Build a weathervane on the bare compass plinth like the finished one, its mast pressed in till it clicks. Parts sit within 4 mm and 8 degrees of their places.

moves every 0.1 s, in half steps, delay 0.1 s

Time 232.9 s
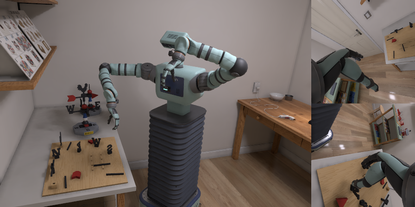C520 R431669593465594500567525430053t512507605i517572605m503572605e408595672 L513577531500600500561500579081t513510603i518411604m503410605e598556536

B546548501
B545546501
B542543501
B539539501
B535535501
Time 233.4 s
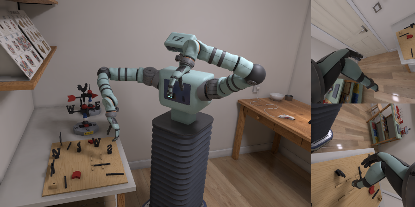C520 R437669553465594500568525431053t512507605i517572605m503572605e414595630 L520577491500600500561500580081t513510603i518411604m503410605e605556495

B530531501
B525526501
B520520501
B514514500
B508508500
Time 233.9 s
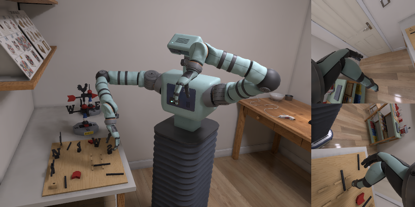C520 R440669534465594500568525431053t512507605i517572605m503572605e416595613 L523577472500600501560500580081t513510603i518411604m503410605e607556479

hold
hold
hold
hold
hold
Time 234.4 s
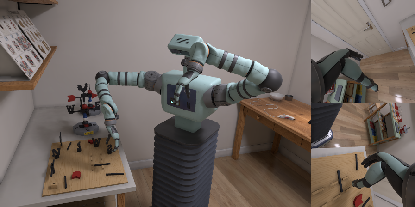C520 R440669532465594500568525431053t512507605i517572605m503572605e416595610 L523577470500600500560500580081t513510603i518411604m503410605e608556476

hold
hold
hold
hold
R507502490496510500500t500505500i500496500m500496500
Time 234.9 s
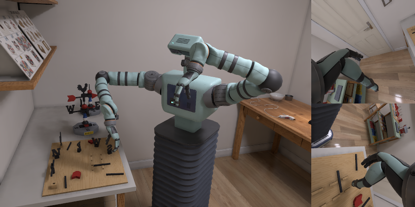C520 R440669531465594500568525431053t512507605i517572605m503572605e416595610 L523577469500600500560500580081t513510603i518411604m503410605e608556476

R514506476492522498500t500511500i500490500m500490500
R516510468487528498500t500512500i500488500m500488500
R517514466487530498500t500511500i500488500m500488500
R520518465487532498500t500501500i500498500m500499500
R518520464486532497500t501506499i500496499m500498499
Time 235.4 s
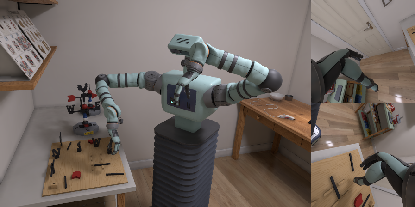C520 R443672524467594500551518416028t512519605i517559606m503559605e417602604 L523577470500600500560500580081t513510603i518411604m503410605e607556476

R517524466486532497500t500502500i500497500m500497500
R516530468486532497500t500504500
R514538473486532497500t500501500i500499500m500499500
R510544480486530497500t501508498i500495499m500498499
R505544489489524499500t500501500i500498500m500499500
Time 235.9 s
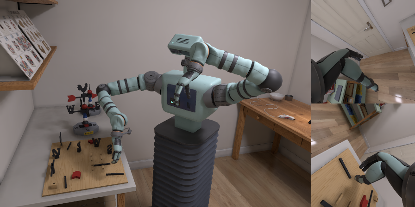C520 R447680515469595498526506404022t513522604i517556605m503557605e419614600 L523577470500600500560500580081t513510603i518411604m503410605e607556476

R501536498491518500500t500505499i500496499m500497500
R501520503496510500500t500508498i500494498m500496499
R501504503497504501500t500498500i500502500m500500501
Rt500496501m500501500
Rm500502501
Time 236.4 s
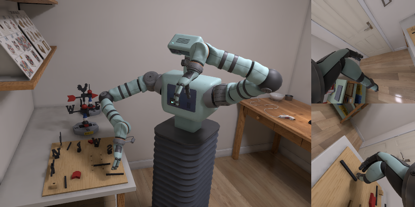C520 R447688513469595496511500401013t513528603i517552604m503554605e423624600 L523577470500600500560500580081t513510603i518411604m503410605e608556476

hold
Rt500495501i500506501m500498498
Rt500486502i499516502m500487488
Rt500476501i497527501m501481472
Rt500473499i496527498m502485463
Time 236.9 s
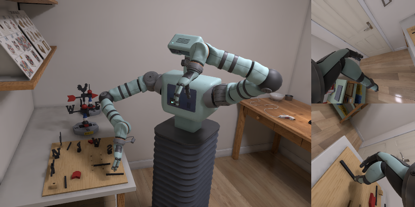C520 R447688513469595496511500401027t513516606i517565607m503547598e423624600 L523577470500600500560500580081t513510603i518411604m503410605e607556476

Ri496517497m501494470
Rt500486497i498508497m501500485
Rt500493498m500500494
hold
hold
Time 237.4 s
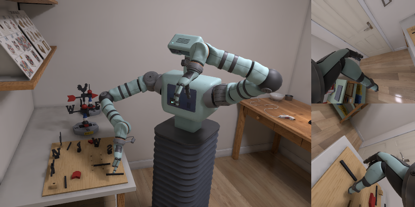C520 R447688513469595496511500401058t513491603i513585605m505537564e423624600 L523577470500600500560500580081t513510603i518411604m503410605e607556476

hold
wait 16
R500504500t500507501i500498500
R500510500t500510499i499493497
R502510501t500514494i500490491
R502510501t500514487i500492489
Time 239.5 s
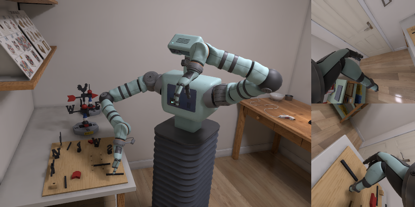C520 R447690513469595496511500401044t513500603i513576604m505536563e423626600 L523577470500600500560500580081t513510603i518411604m503410605e607556476

R499510502t500511488i500492487
R499510502502500501500t500510492i500491493
R502510501t501509496i501489496
R502510501t501510499i501490499
R500510500t501507500i501497500
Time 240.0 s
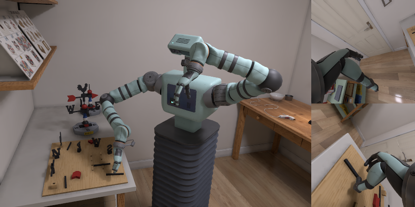C520 R447694513469595497511501401020t514516591i514562592m505536563e424628599 L523577470500600500560500580081t513510603i518411604m503410605e607556476

R500510500t500502499i500498499m500500499
R501512503t499496500i500498500m500501500
R501512503t500499500i501495500
R501510503t500502500
R502510501t501504500
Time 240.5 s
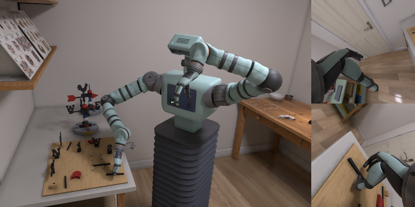C520 R447697513469595497511501401018t514517591i514558591m505537562e425629599 L523577470500600500560500580081t513510603i518411604m503410605e607556476

R502510501t501505500i500499500
R502510501t500501500i500498500
R501510503t500503499i500495499m500500498
R501510503t500501500i499500500m500499500
Rt500502499i500498499m500499499
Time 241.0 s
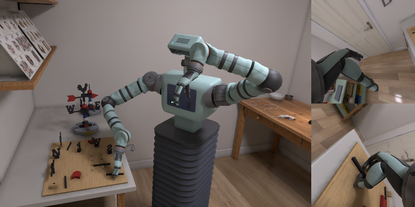C520 R447701513469595497511500401010t514523590i515553591m505537561e426632599 L523577470500600500560500580081t513510603i518411604m503410605e607556476

R501502503t500501500i499503501m500500501
Re498496495
Rt500500501i499504502
hold
Rt501502501i500500502
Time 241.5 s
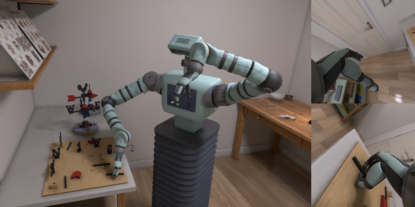C520 R447701513469595497511500401009t514524590i515554590m505537562e426631598 L523577470500600500560500580081t513510603i518411604m503410605e607556476

Rt500504501i500497502
hold
Rt500504500i500496501
Ri501495501
hold
Rt500496500i500496501
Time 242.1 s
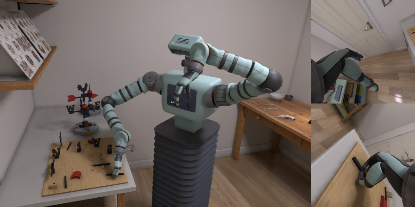C520 R447701513469595497511500401002t514529590i515550591m505537562e426631598 L523577469500600500560500580081t513510603i518411604m503410605e607556476

Ri500496501
Ri500496501
Ri500496500
Ri500496500
Rt501501500i500499500
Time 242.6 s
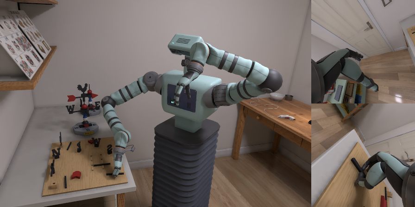C520 R447701513469595497511500401003t514525590i516545591m505537562e426631598 L523577470500600500560500580081t513510603i518411604m503410605e607556476

Rt501504499i500498499m500500498
Rt501507498i501496498m500500497
Rt501506498
Rt501506498i501495498m500500497
hold
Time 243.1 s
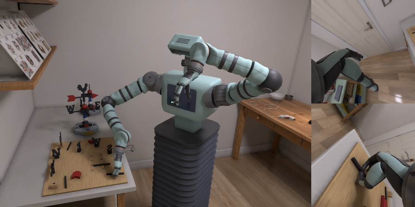C520 R447701513469595497511500401001t514527590i516544590m505537559e426631598 L523577470500600500560500580081t513510603i518411604m503410605e607556476

Rm500500497
hold
Rm500500497
hold
R501498503
R501486503m500500498
R498468504
R495444506t500504499i500496499m500501498
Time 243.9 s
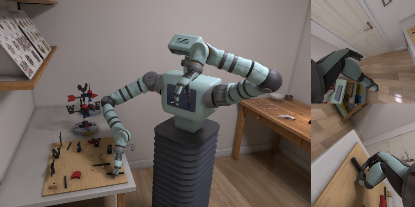C520 R447699513469595497511501401001t514527590i516544591m505537554e426631598 L523577470500600500560500580081t513510603i518411604m503410605e607556476

R492426512t500502499i500497499m500501500
R485416521m500500501
R475414532t501503499i501496498
R465420543501504498500t501504499
R458428553502506496500t501505498i501495497e481424555
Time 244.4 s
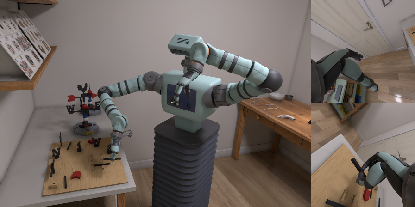C520 R442679519469595497511500401001t514527590i516544591m505537554e420618604 L523577470500600500560500580081t513510603i518411604m503410605e607556476

R455438553503510495500t501506498m500501499
R456448552504512493500i501494497
R465462543503510495500
R476476530502508496500i501494496 L502498501
R488488514i501495497
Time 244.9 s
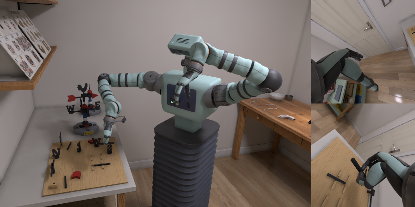C520 R431665532474597501502502400001t514527590i516544592m505538553e417599621 L523577470500600500560500580081t513510603i518411604m503410605e607556476

Rt500503499i500497498
Rm500499501
Rm500499502
hold
Rm500500502 B496497500
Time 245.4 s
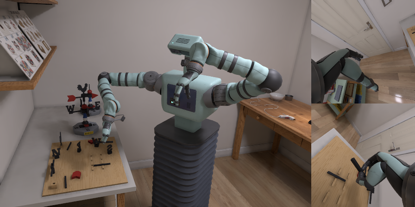C520 R431665533474597502501502400001t514527591i516544592m505537555e417599621 L523577470500600500560500580081t513510603i518411604m503410605e607556476

B490492500
B483487500
B476482500
B469476501
R500496509 B464472501
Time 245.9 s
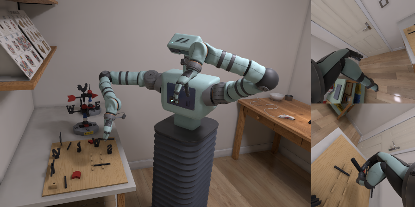C520 R431665545474597502501502400001t514527591i516544592m505537556e417599635 L523577482500600500560500580081t513510603i518411604m503410605e608556490

B459468500
B454465500
B451462501
B448460501
B446458500
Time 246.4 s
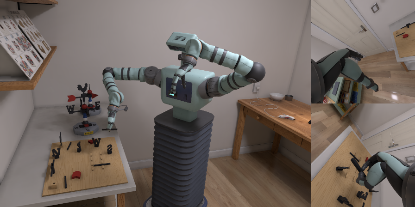C520 R431665574474597502502502400001t514527591i516544592m505537556e417599660 L523577511500600500560500580081t513510603i518411604m503410605e608556514

B446458500
B446458501
B447459501
B449461500
B452464500
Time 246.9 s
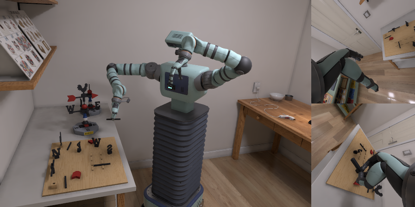C520 R430665615474597501502502400001t514527591i516544592m505537556e416599704 L522577553500600500560500580081t513510603i518411604m503410605e607556559

B456466500
B461469501
B466474501
B472479500
B479484500
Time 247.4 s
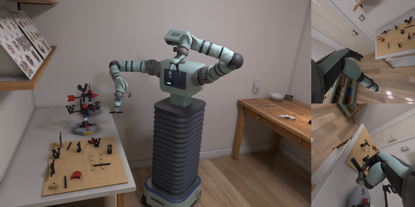C520 R430665642474597501502502400001t514527591i516544592m505537556e416599729 L522577579500600500560500580081t513510603i518411604m503410605e607556585

B486489500
B493494500
hold
hold
hold
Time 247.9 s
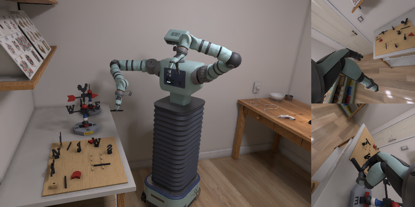C520 R430665646474597501502502400001t514527591i516544592m505537556e416599734 L522577583500600500560500580081t513510603i518411604m503410605e607556590

hold
hold
hold
hold
hold
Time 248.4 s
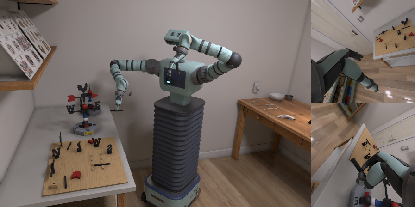C520 R430665646474597501502502400001t514527591i516544592m505537556e416599735 L523577584500600500560500580081t513510603i518411604m503410605e607556590

R499496502
R490488515501504498500
R477478531502508496500
R461468550500514496500
R447462565501520494500
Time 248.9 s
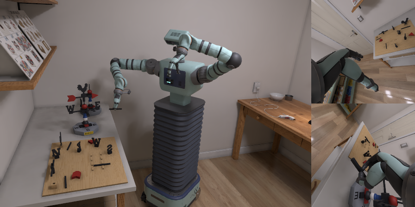C520 R425661652476597503496502400001t514527591i516544592m505537556e417593742 L522577583500600500560500580081t513510603i518411604m503410605e607556590

R442460574501524494500
R439460577501526494500t500502499i501496497
R438462578500526496500
R440462579501528498500i501497498
R441462580501528498500
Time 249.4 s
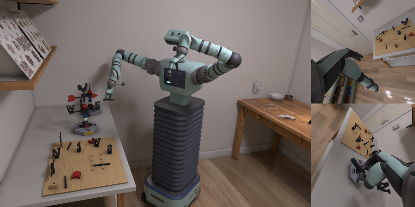C520 R408651673483598508472503404001t514526590i516543591m505537556e427577760 L522577583500600500560500580081t513510603i518411604m503410605e607556590

R443462581500528500500
R442462583501530503500
R442462583502530505500
R442466583504530506500
R443468581504530506500
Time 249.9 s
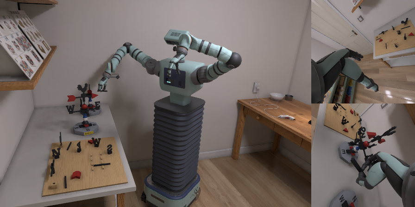C520 R393642694484598513449503414001t514527590i517543591m505537556e437567769 L522577583500600500560500580081t513510603i518411604m503410605e607556590

R443468581504528506500t500503499i500497498e530484520
R441470582504526509500
R439472581504526509500t501504499
R437476580504524509500i501496497m500500499
R435478579505518507500t501505499i501495497m500500498
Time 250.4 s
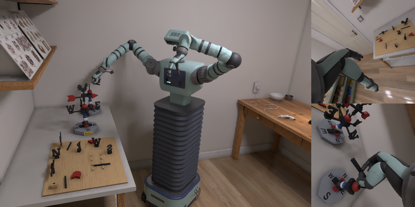C520 R376635717482596520428501430001t514527590i516544591m505537556e446562773 L522577583500600500560500580081t513510603i518411604m503410605e607556590

R433480578504512504500t501505498
R429484578503506504500t500506498i501494496m500500498
R429492578
R430506577t501507498i502493496
R431522570
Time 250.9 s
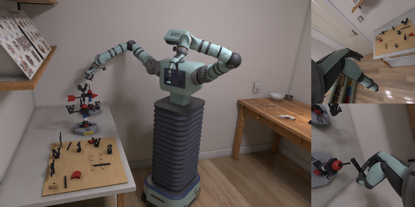C520 R357632739481595524423500436001t514527591i516544591m505537553e445563773 L522577583500600500560500580081t513510603i518411604m503410605e607556590

R443550554
R460574536
R483588512
R504592493
R514578485
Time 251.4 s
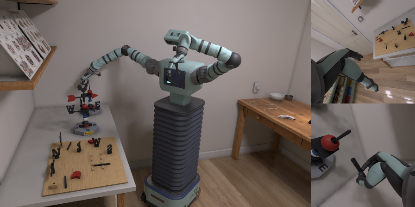C520 R345651749481595524423500436001t514527591i516544591m505537553e435573768 L522577583500600500560500580081t513510603i518411604m503410605e607556590

R517558484
R514544485t500505498i501495497
R513532487t500503499i501496498
R508516493m500500502
hold
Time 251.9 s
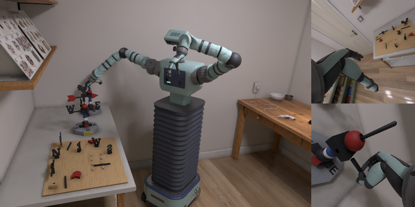C520 R348665745480595524423500436001t514527591i516544592m505537553e430578765 L522577583500600500560500580081t513510603i518411604m503410605e607556590

R504496500m500500502
hold
hold
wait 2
R503496499
hold
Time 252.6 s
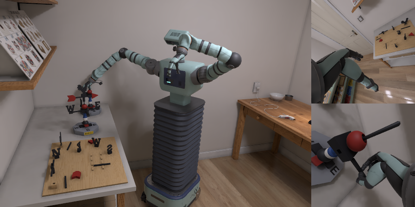C520 R349665745480595524423500436001t514527591i516544592m505537555e430578765 L522577583500600500560500580081t513510603i518411604m503410605e607556590

hold
R503494495493502505500
R502492492487504509500
R503494495489502508500
R504496496
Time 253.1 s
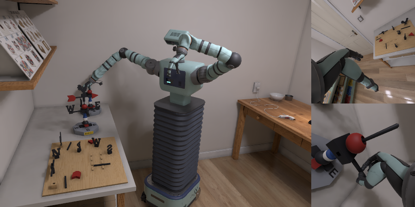C520 R348665743477595520422495437001t514527591i516544592m505537555e430578765 L522577583500600500560500580081t513510603i518411604m503410605e607556590

R504496496496500503500
R504494496497500501500
hold
R504496500
hold
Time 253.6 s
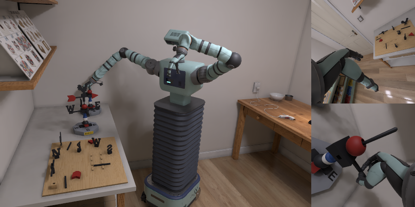C520 R349665742476595517422491437001t514527591i516544592m505537555e431577765 L522577583500600500560500580081t513510603i518411604m503410605e607556590

R504498500
hold
R503496499
hold
R504494497
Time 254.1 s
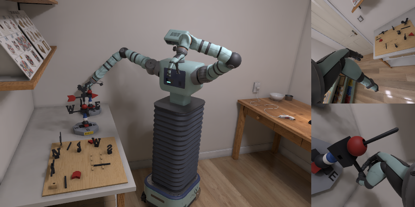C520 R349665742476595517422491437001t514527591i516544592m505537555e431578765 L522577583500600500560500580081t513510603i518411604m503410605e607556590

hold
R504496500
hold
hold
hold
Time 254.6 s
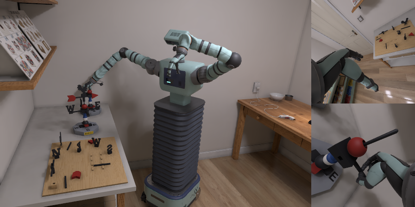C520 R349665742476596517423491437001t514527591i516544592m505537555e431577765 L522577583500600500560500580081t513510603i518411604m503410605e607556590

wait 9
Re502506505
Re504506506
Re504508506
Re504510509
Re505512512
Re508516515
Re511522523
R503496499e514532534
Re521552551
Re531578572
Re512524526
Re503506508
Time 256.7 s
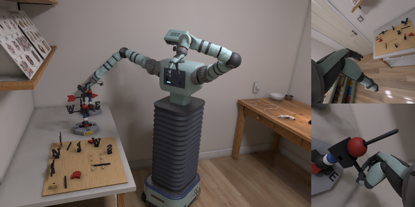C520 R349665742475596517423491437001t514527591i516544592m505537555e431577765 L522577583500600500560500580081t513510603i518411604m503410605e607556590

R507496495503502499500 Le500500500
R513496488503504499500e497494501
R515492488503506499500
R517500488505506498500 Le498504499
hold
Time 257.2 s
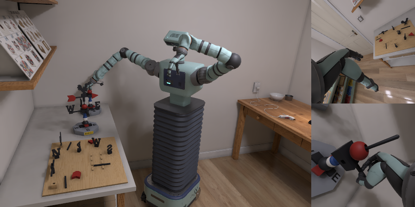C520 R351666740478596518422494438001t514527591i516544592m505537555e431578766 L522578584500600500560500580081t513510603i518411604m503410605e606557590

R504492497t502504498m500500501
Rt502504499
hold
Rt501503499
hold
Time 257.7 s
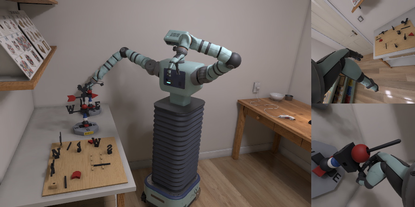C520 R352665739478596519421494439001t514527591i516543592m505537556e431577766 L522577584500600500560500580081t513510603i518411604m503410605e607557590

hold
Rt501503499i500497498
Rt500501500i500499500
Rt500499500i500501500
Ri500501500
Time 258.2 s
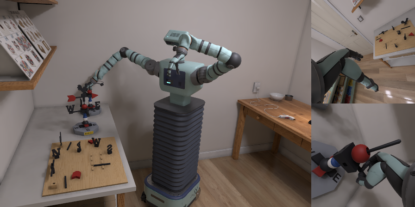C520 R352665739478596519421494439002t514526592i516544592m505537556e431577766 L522577583500600500560500580081t513510603i518411604m503410605e607557590

Rt500498500i500502500
Rt500497500i500503500
Rt500494500i499507499m500500501
Rt500495499i499510499m500499503
Rt501499499i499508500m500499504
